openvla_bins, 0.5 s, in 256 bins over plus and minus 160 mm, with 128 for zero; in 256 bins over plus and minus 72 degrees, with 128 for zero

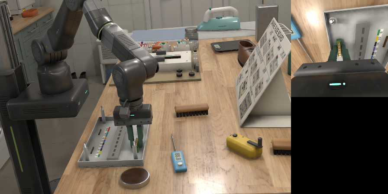R -27 142 1180, 10 92 38, -99 6 12, 15. Base. Camera 1460, -10 -92 -38

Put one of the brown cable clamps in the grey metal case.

127 128 128 128 128 128 38 128 128 128
